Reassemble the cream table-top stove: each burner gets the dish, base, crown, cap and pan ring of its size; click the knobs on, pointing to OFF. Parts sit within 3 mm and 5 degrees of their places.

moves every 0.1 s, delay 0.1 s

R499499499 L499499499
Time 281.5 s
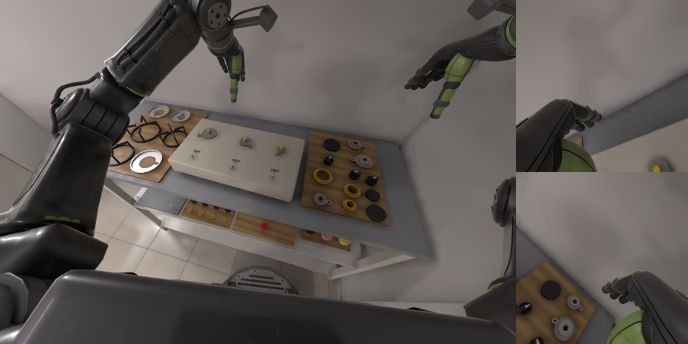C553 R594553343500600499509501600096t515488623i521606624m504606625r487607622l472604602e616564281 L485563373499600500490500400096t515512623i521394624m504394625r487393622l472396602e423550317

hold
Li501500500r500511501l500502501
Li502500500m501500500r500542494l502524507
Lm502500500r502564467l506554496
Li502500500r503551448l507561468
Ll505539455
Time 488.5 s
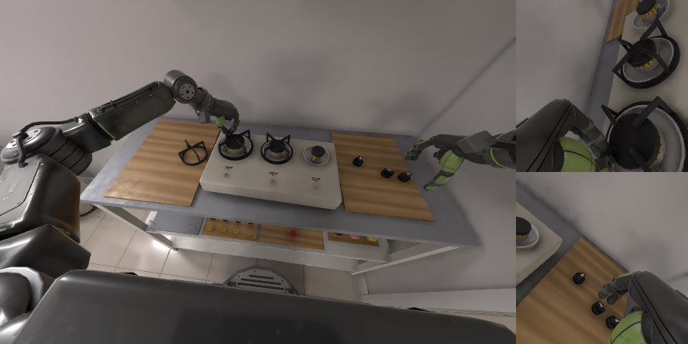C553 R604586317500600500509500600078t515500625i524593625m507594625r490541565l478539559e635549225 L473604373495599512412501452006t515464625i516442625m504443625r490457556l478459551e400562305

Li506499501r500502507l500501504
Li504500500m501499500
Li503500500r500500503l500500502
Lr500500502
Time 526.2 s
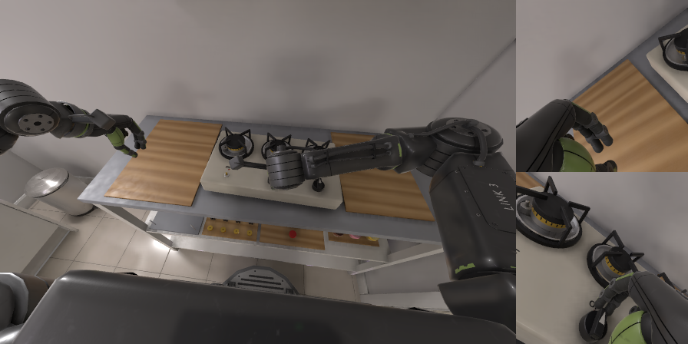C553 R514612329501600504516496599043t514517624i524576625m506575625r490540566l479539559e587555305 L415588335500600500491500400016t515469625i523438626m506438625r490460566l479461559e369549249

R505474500
R511461503
R525459509e524475488
R544470515500499500500e542480476
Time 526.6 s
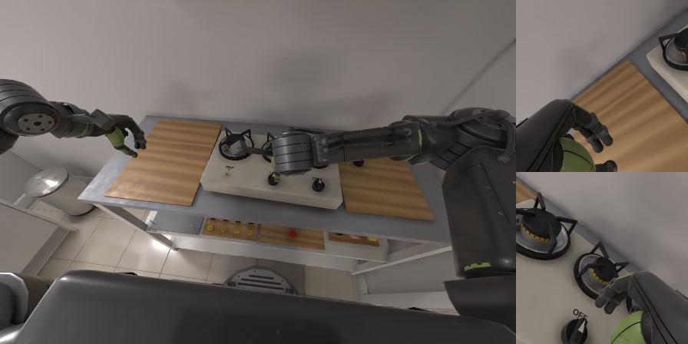C553 R517599330500600504516496599047t515516624i524578625m506578625r490540566l478539559e589550304 L415588335500600500491500400016t515469625i523438626m506438625r490460566l479461559e369549249

R557482519e550489467
R561489521500499500500
R561492522
R560496522500498500500
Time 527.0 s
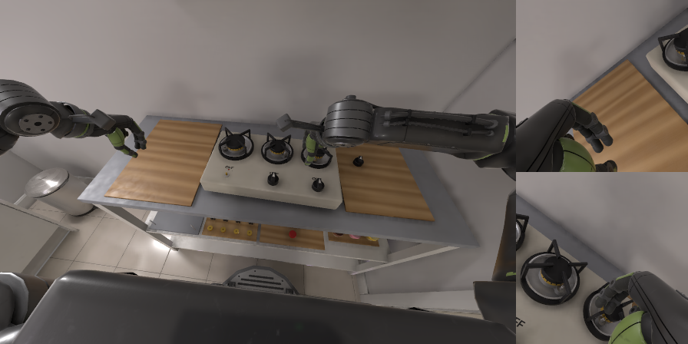C553 R541592339500600504515496599048t515516624i524578625m506578625r490540566l478539559e609544291 L415588335500600500491500400016t515469625i523438626m506438625r490460566l479461559e368549249

R561499522
R561501522501499500500e525502465
R561504522501499500500
R561507522
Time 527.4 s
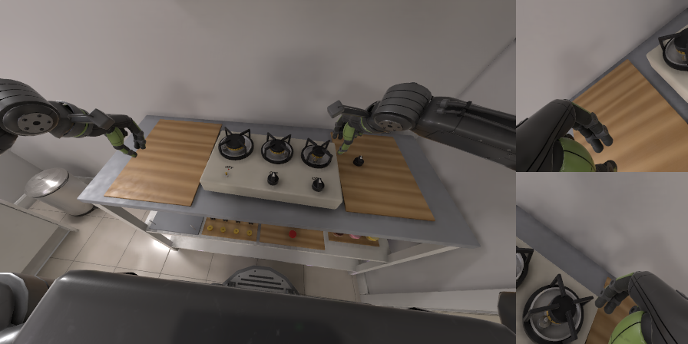C553 R567591349500600504512496599048t515516624i524578625m506578625r490540566l478539559e623545276 L415587335500600500491500400016t515469625i523438626m506438625r490460566l479461559e368548249

R560512521500499500500
R559517521
R553524519501499500500e505507490
R545532515501499500500
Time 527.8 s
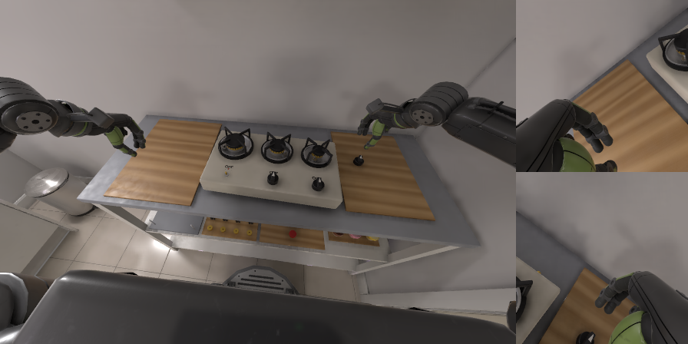C553 R593598359500600503511497599048t515516624i524578625m506578625r490540566l478539559e628549267 L415587335500600500491500400016t515469625i523438626m506438625r490460566l479461559e368549249

R531532510
R515527505
R504516501501499499500
R500506499
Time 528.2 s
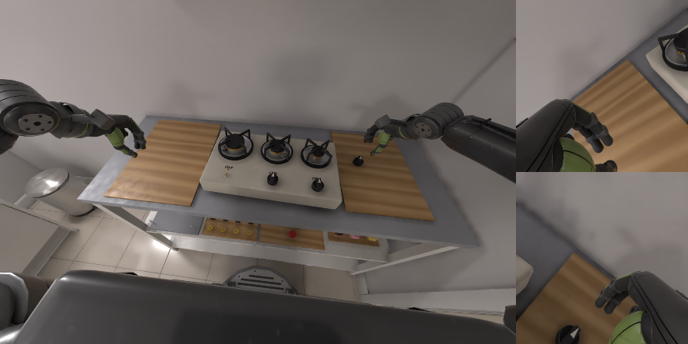C553 R604611363500600503510497599048t515516624i524578625m506578625r490540566l478539559e628553266 L414588335500600500491500400016t515469625i523438626m506438625r490460566l479461559e368549249

hold
hold
hold
hold
R498509498
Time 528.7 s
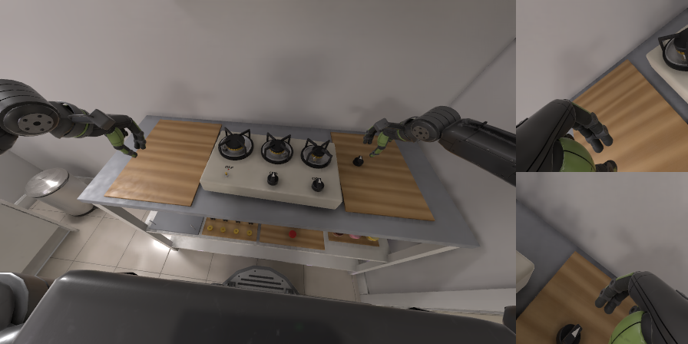C553 R604612363501600504509496599048t515516624i524578625m506578625r490540566l478539559e628554266 L415588335500600500491500400016t515469625i523438626m506438625r490460566l479461559e368549249

R496518497
R496522497
R497521498
R499519498
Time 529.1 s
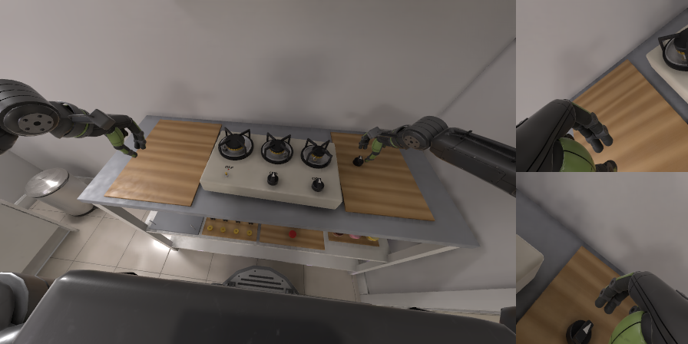C553 R603619363501600504509496599048t515516624i524578625m506578625r490540566l478539559e628556266 L415588335500600500491500400016t515469625i523438626m506438625r490460566l479461559e368549249

R500516498
R500514499
R499513499
R499510499e498500504
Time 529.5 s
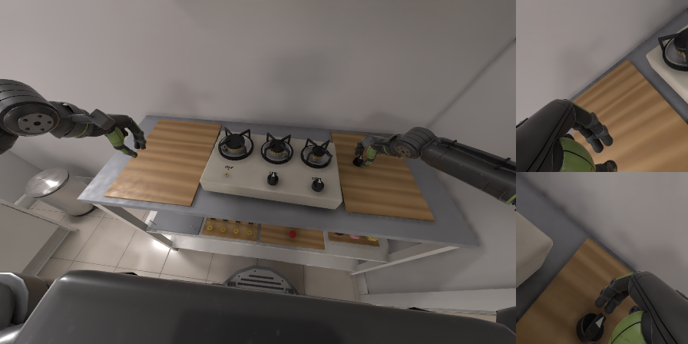C553 R602627362501600504509496599048t515516624i524578625m506578625r490540566l478539559e627559267 L415588335500600500491500400016t515469625i523438626m506438625r490460566l479461559e368549249

R500508499t500506500i500495500m500495500e498500504
R501504500t500512500i500489500m500489500
Rt500512500i500489500m500489500
Rt500501500i500501500m501500500
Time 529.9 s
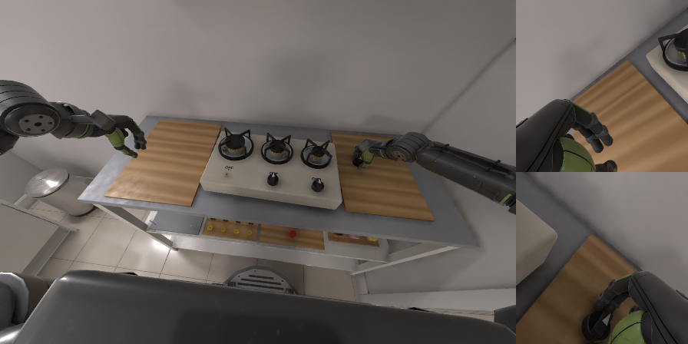C553 R602630363501600504509496599033t515522624i524571625m506571625r490540566l478539559e626560268 L415588335500600500491500400016t515469625i523438626m506438625r490460566l479461559e368549249

Rt500505499i500499500m500500499r500501499l501500499
Rt501510497i499496499m500497498r500500497l501500497
R500500499t501514497i499493499m500493498
Rr500500497
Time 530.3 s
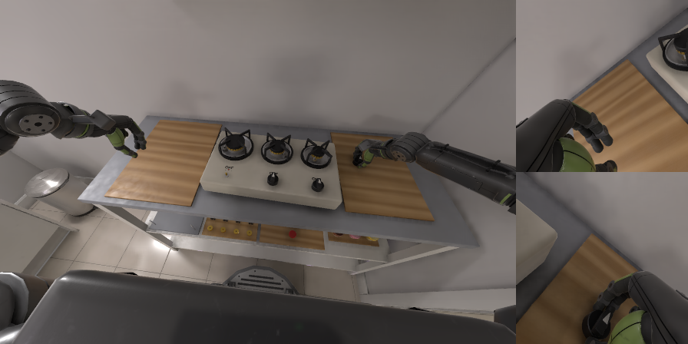C553 R602630363501600504509496599029t515526624i524570625m506570624r490540564l479539557e626560268 L415588335500600500491500400016t515469625i523438626m506438625r490460566l479461559e368549249

Ri499493499r500500497l500500498
R500498499t500507499i500495499m500497500l500500498
R500491499r500500497l500501498
R500480499r500500497l501501498
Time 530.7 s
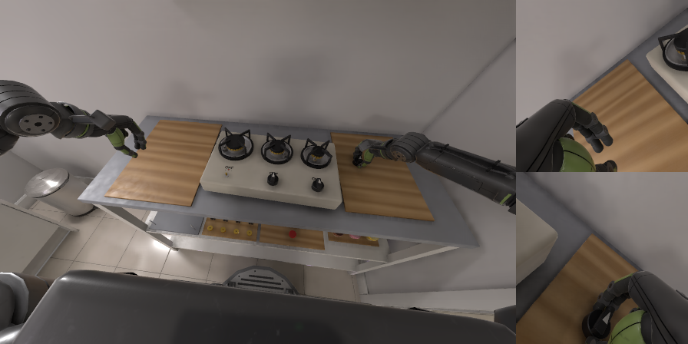C553 R602630362501600504509496599028t515526624i524570625m506569625r490540561l479540555e626560268 L415588335500600500491500400016t515469625i523438626m506438625r490460566l479461559e368549249

R496463498500499500500t501508498i499496499l500501498
R490448497500498500500r500501497l500501498
R477444494500498500500
R465446492500498500500t501510498i499494499m500495498l500501498
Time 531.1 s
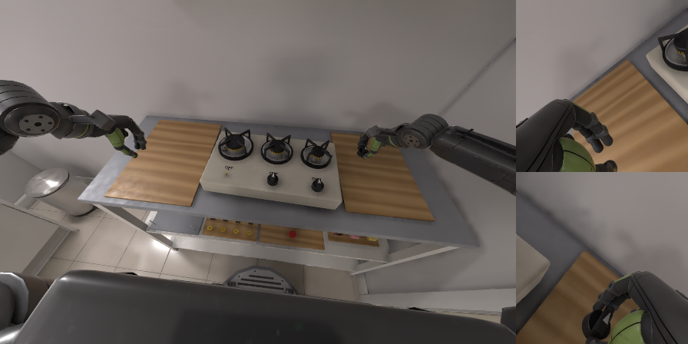C553 R599613362501600504508496600028t515526624i524570625m506569625r490540558l478541552e628555266 L415588335500600500491500400016t515469625i523438626m506438625r490460566l479461559e368549249

R454453490500497500500t502511498r500501499e496483511
R448461489499497500500t502512497i499493499m499494498e492483516 Le499501500
R443470488499497500500t502513497i499492498m499494498r500502499e488487522
R440476487500497500500t501513497e485490525 Le500502500
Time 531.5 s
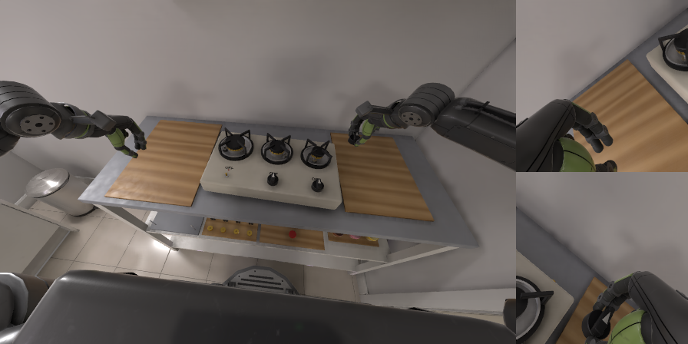C553 R579595358500600504504496600028t516526624i524569625m506569625r490541556l478542551e626548269 L415588335500600500491500400016t515469625i523438626m506438625r490460566l479461559e368549249

R438481486500497500500e481488528
R437487485499497500500
R436490486
R436494486500498501500
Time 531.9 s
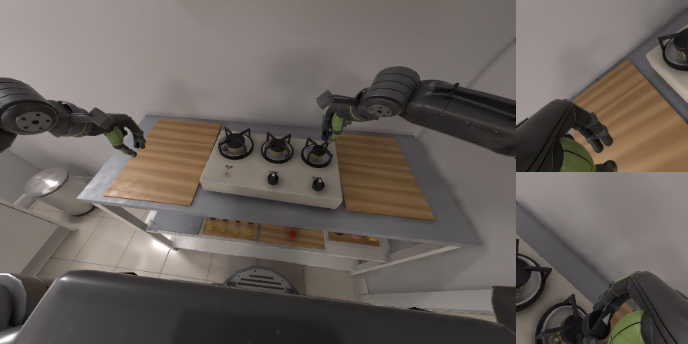C553 R552586352500600504500496600027t515526624i523569625m506568624r490543556l478542551e618543281 L415587335500600500491500400016t515469625i523438626m506438625r490460566l479461559e368549249

R436499486500497501500
R437502486500496500500e458495534
R437506485500497500500e454495532
R437510485500497501500
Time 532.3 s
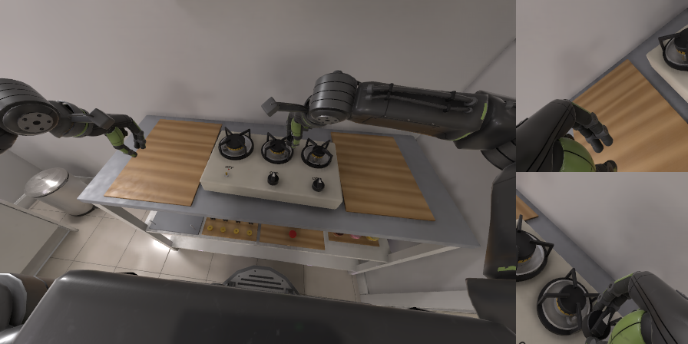C553 R524587346500600504496496600027t515526624i523569625m506568624r490543556l478542551e602542296 L415588335500600500491500400016t515469625i523438626m506438625r490460566l479461559e368549249

R439515486
R440518486500497500500
R444522487500497500500e446511517
R451523489500498501500e452511511 Le499500500
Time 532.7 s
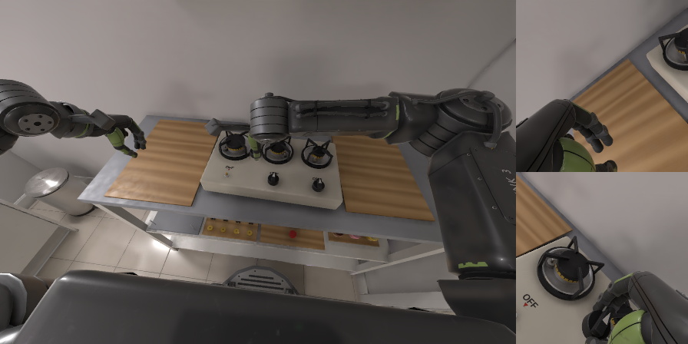C553 R497595340500600504492497600027t515526624i523569625m506568624r490543556l478542551e579544308 L415588335500600500491500400016t515469625i523438626m506438625r490460566l479461559e369549249

R465519491500498501500
R480513494
R492504497
R498501498
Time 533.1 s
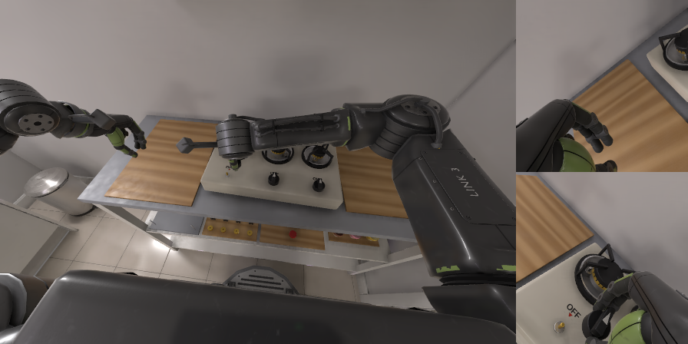C553 R483602337500600503489497599027t515526624i523569625m506568624r490543556l478542551e564548311 L415588335500600500491500400016t515469625i523438626m506438625r490460566l479461559e369549249

hold
hold
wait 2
R502498499
hold
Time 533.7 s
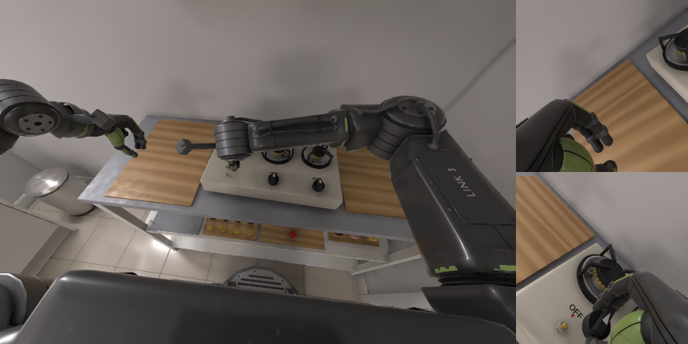C553 R483603337499600503489496599027t515526624i523569625m506568624r490543556l478542551e563549311 L415588335500600500491500400016t515469625i523438626m506438625r490460566l479461559e369549249

hold
R501498499
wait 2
R491504496501501500500
R483509493
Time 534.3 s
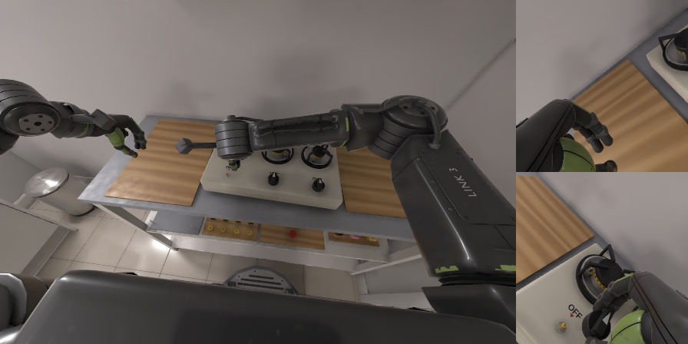C553 R483602337499600503489496599027t515526624i523569625m506568624r490543556l478542551e564548311 L415588335500600500491500400016t515469625i523438626m506438625r490460566l479461559e369549249

R482511492500501500500e480513501
R487510494e485520500 Le499500499
R494511497e493521499
R500510499e496518498
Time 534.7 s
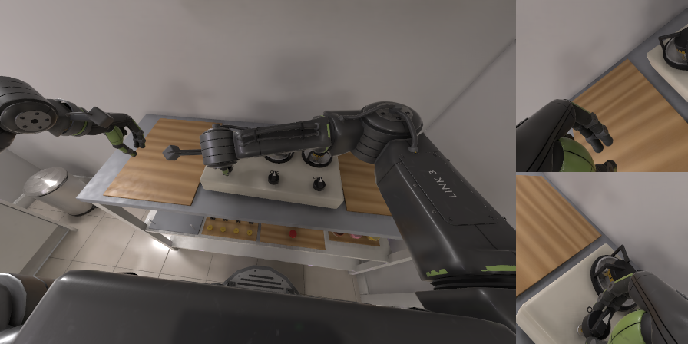C553 R476606335500600504491496600027t515526624i523569625m506568624r490543556l478542551e556553311 L415587335500600500491500400016t515469625i523438626m506438625r490460566l479461559e369549249

R502512499t500513497m501495499e498518498
R501507499e497514498
hold
Rt501509498i499495499m500496499
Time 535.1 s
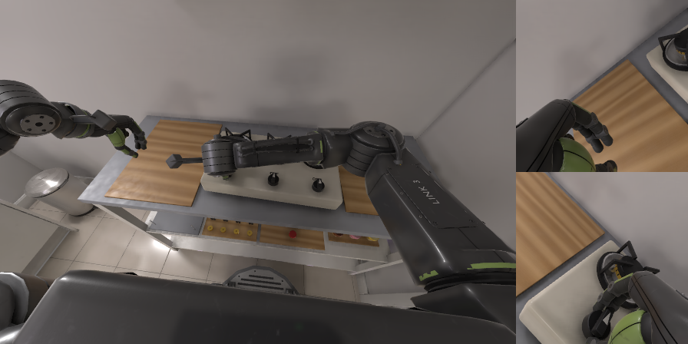C553 R476612335500600504491496600027t514526624i524569625m506569625r490543556l478542551e556562310 L415588335500600500491500400016t515469625i523438626m506438625r490460566l479461559e369549249

hold
hold
R502499499500503500500t502514496i499492498m500493498l500500501
R502500499500505500500t502519495i499490498m500491497r499500500
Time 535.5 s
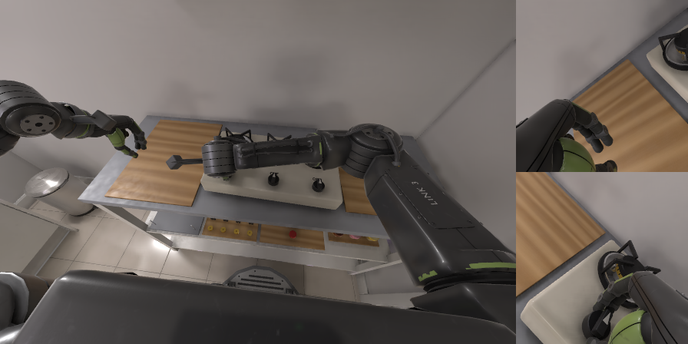C553 R476612335500600504491496600028t514526624i523569625m506569625r490543556l478542551e556562310 L415588335500600500491500400016t515469625i523438626m506438625r490460566l479461559e369549249

R500502499
R500504499i499489498
R501505499t502519495m499491497
R501507498t503522493i499489497m499490497l500500499e499511498
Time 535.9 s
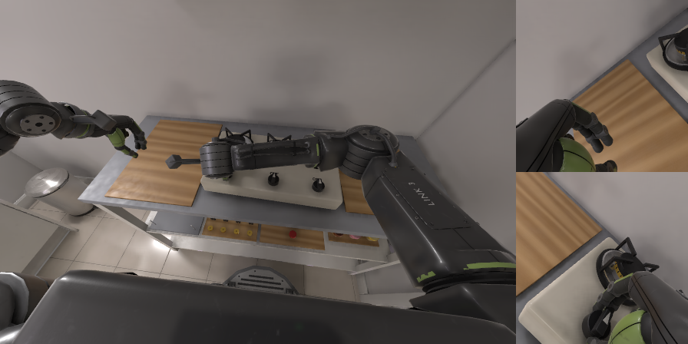C553 R476613335500600504495496600027t514527624i524568625m507568625r490543556l478542551e555563310 L415588335500600500491500400016t515469625i523438626m506438625r490460566l479461559e369549249

R501508499t504525492i498487496m499489496e498516497
R501509499t504527491i498486496m500488496e499512498
Rl501500500e499509498
R501507499m500488496
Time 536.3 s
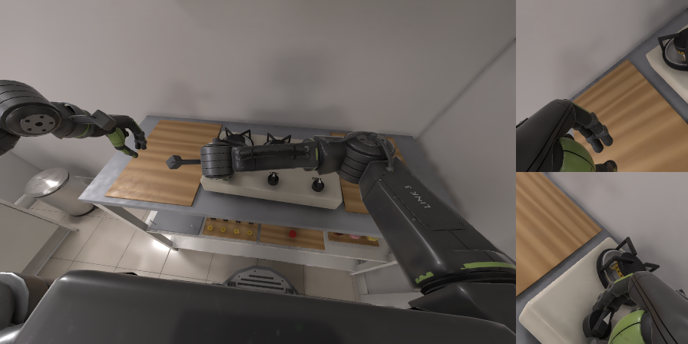C553 R475613336499600505495495600026t514527624i524568625m506567624r490543556l478542551e554566310 L415588335500600500491500400016t515469625i523438626m506438625r490460566l479461559e369549249

R501503499
R501498499
R501496499
R501494499
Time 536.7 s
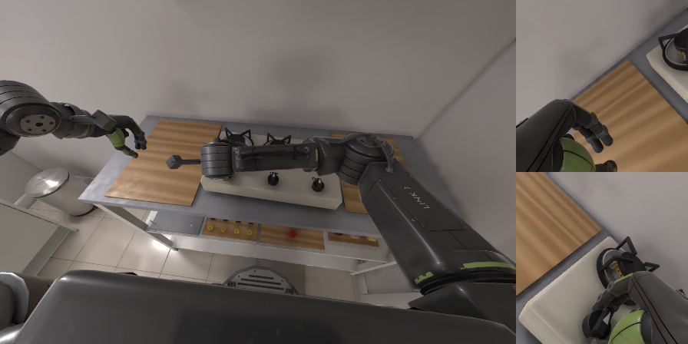C553 R476613335500600504495496600026t514527624i524568625m506567624r490543556l478542551e555567310 L415588335500600500491500400016t515469625i523438626m506438625r490460566l479461559e369549249

Rt503524492i498488497m500489496r500501500
R501494499t503526491
Rt503525492
Rt503524492m499489496
Rt502518495i499491498m499492497
R501494499t501506498i500497499m500497499
R501493499t500499500i500501500m501501500
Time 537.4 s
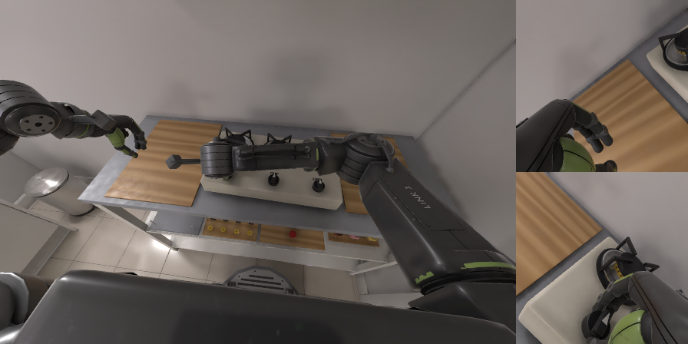C553 R476613335500600504495496600027t514526624i524568625m506568625r490543556l478542551e555567309 L415588334500600500491500400016t515469625i523438626m506438625r490460566l479461559e369549248

Rt500497500i500503500m501503500
Rt500496500i500505500m500505500
Rt500493500i500508500m500508500r500498503l500498504
Ri500505500m500505500r500499503l500499503
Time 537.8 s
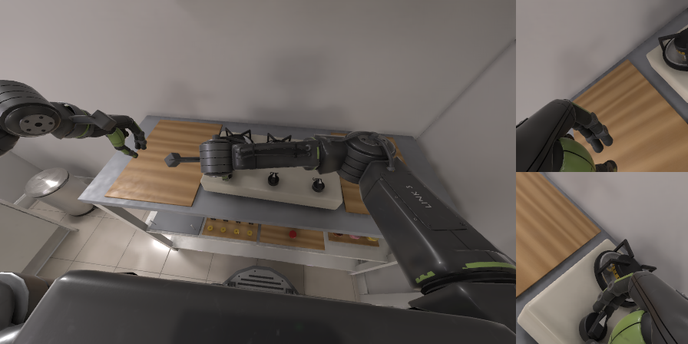C553 R476611335500600504495496600034t515522624i524571626m507571625r490543556l478542551e555566310 L415588335500600500491500400016t515469625i523438626m506438625r490460566l479461559e369549249

Rt500497500i500502500r500498506l501498506
Rr500499503l501499503
R501501498r500500502l500500503
Rr500500502l500500502
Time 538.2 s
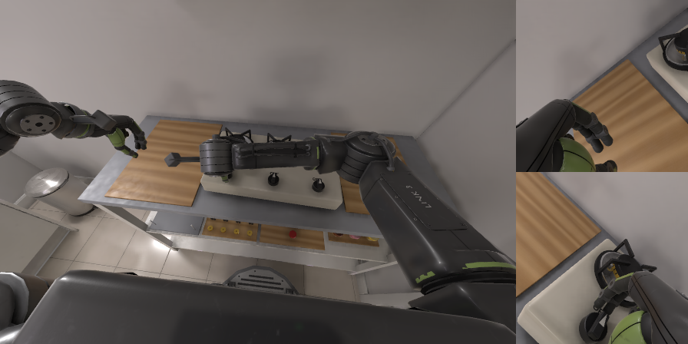C553 R476611335500600504495496600044t514517624i524576626m507576625r490541562l479539556e555566309 L415588335500600500491500400016t515469625i523438626m506438625r490460566l479461559e369549249

R501500498l501499502
Rr500500502l501499502
Rr500500502
hold
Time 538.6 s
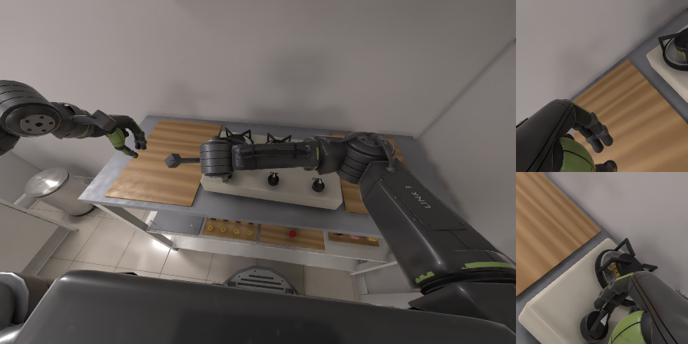C553 R476612335500600504495496600044t514517624i524576626m507576625r490541564l479539559e555566309 L415588335500600500491500400016t515469625i523438626m506438625r490460566l479461559e369549249

R501495499
R501487499r500499501
R505474498t501489500i500511500m500512500e501484503
R512462497500501500500t501486500i500514500m500515500e508466505
R527461496t500487500e521467503
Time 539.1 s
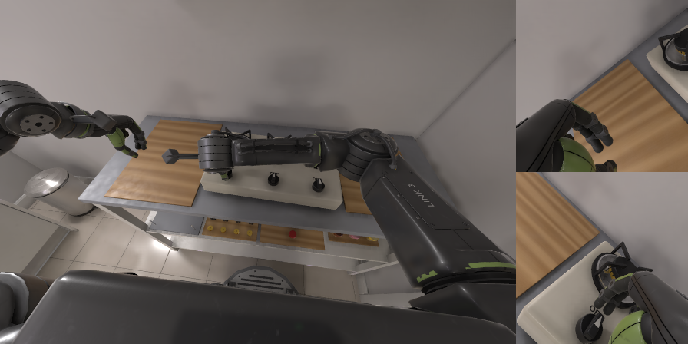C553 R476606335500600504495496600048t515516625i524578626m507578625r490540566l479539559e555563310 L415588335500600500491500400016t515469625i523438626m506438625r490460566l479461559e369549249

R546470493500502500500e540479499 Le499501499
R560482491e554490494
R565488490499502500500e558496488 Le500502499
R564489490e558496483
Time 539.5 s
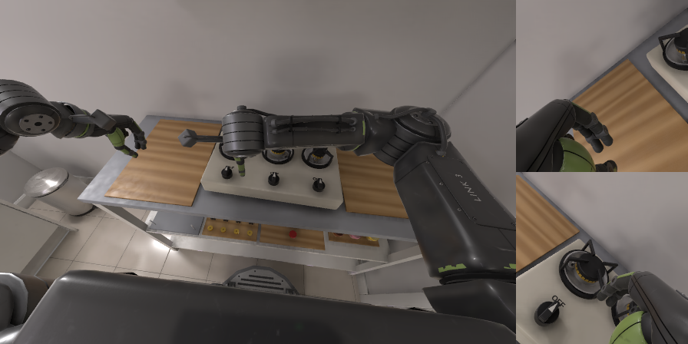C553 R494593332500600504498496600073t515503625i524590626m507591625r490540566l479539559e572552310 L415587335500600500491500400016t515469625i523438626m506438625r490460566l479461559e369549249

R564491490499502499500 Le499497498
R564495490499502499500
R564492490499502500500
R564496490498502500500
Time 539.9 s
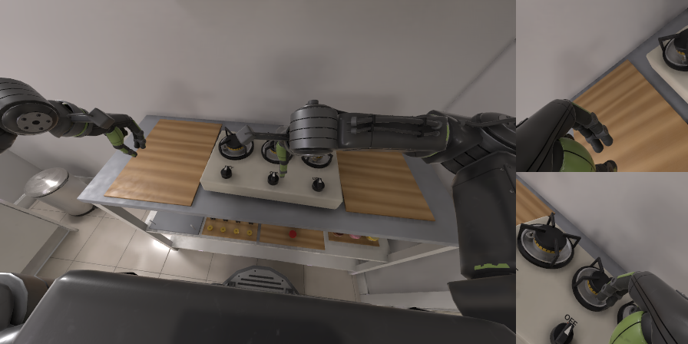C553 R521589329500600504500496600073t515502624i524590626m507591625r490540566l479539559e598551300 L415588335500600500491500400016t515469625i523438626m506438625r490460566l479461559e369549249

R564495490499502499500
R564495490499502499500
R564496490499502500500
R564496490500502500500
